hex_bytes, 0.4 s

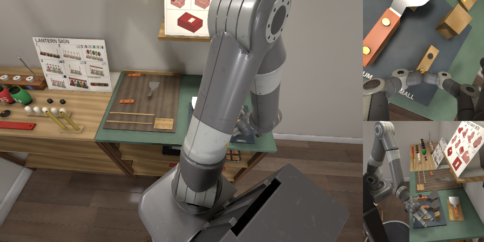R 314 721 450, 8 90 43, 87 -27 42, 0, tips 0 -14 158, 30 110 168, 0 9 160, -30 110 168. Base. Head -40 56. Camera 771, 0 83 56, 100 0 0

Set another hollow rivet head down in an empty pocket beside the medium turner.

8047CA805800800800FFF800800800800800800800800800800800800800800800800800
